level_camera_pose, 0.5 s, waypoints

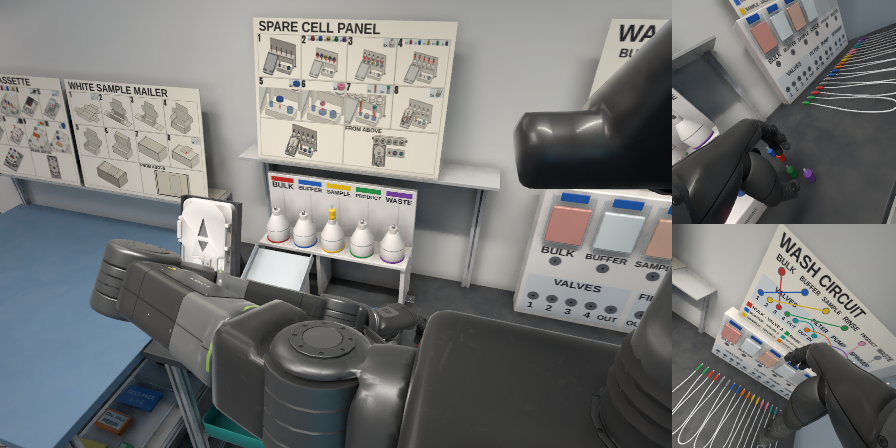R 546 222 508, 0 100 0, 32 0 95, 96, tips 15 -12 123, 21 106 124, 4 106 125, -13 107 122, -28 104 102. L 130 662 582, 29 95 8, -72 27 -63, 44, tips 15 -17 124, 24 -76 125, 7 -76 125, -10 -40 66, -21 -39 59. Base. Camera 1567, -1 53 85, 100 2 0
R637555377500600500532500595096t500500500i500500500m500500500r500500500l500500500 L533665396529595508428527437044t500500500i500500500m500500500r500500500l500500500 B500500500

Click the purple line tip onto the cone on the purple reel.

L533671394529595506425527439044
